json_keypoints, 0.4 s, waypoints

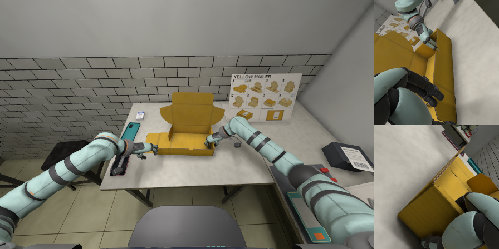R 459 -130 865, 1 0 -100, 4 100 0, 3, tips 13 29 104, 18 44 104, 7 45 104. L 365 172 947, 14 -4 -99, -46 88 -10, 33, tips 13 -17 104, 18 -62 106, 3 -63 105. Base. Head 0 46. Camera 90 2 1465, 67 0 -75, 0 -100 0
{"right": {"points": [458.6, -130.0, 985.3, 459.0, -141.4, 865.3, 460.0, -118.7, 865.3], "thumb": [13.1, 29.1, 103.9], "index": [18.2, 44.2, 104.2], "middle": [7.4, 44.6, 104.4]}, "left": {"points": [348.5, 176.2, 1066.2, 352.7, 195.1, 944.8, 377.0, 148.3, 949.9], "thumb": [12.7, -16.7, 104.2], "index": [18.0, -62.1, 105.5], "middle": [3.4, -62.5, 105.4]}, "base": [0.0, 0.0, 0.000], "head": [0.000, 0.801]}

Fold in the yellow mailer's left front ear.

{"right": {"points": [458.4, -131.1, 972.8, 458.3, -141.6, 852.9, 459.1, -121.6, 852.8], "thumb": [17.6, 63.1, 85.7], "index": [15.6, 23.8, 92.8], "middle": [4.0, 32.8, 98.7]}, "left": {"points": [340.6, 178.5, 1064.8, 342.9, 197.2, 943.4, 367.4, 150.4, 948.2], "thumb": [12.5, -17.1, 104.2], "index": [18.0, -62.2, 104.8], "middle": [3.4, -62.6, 105.3]}, "base": [0.2, -0.4, 0.000], "head": [0.009, 0.794]}
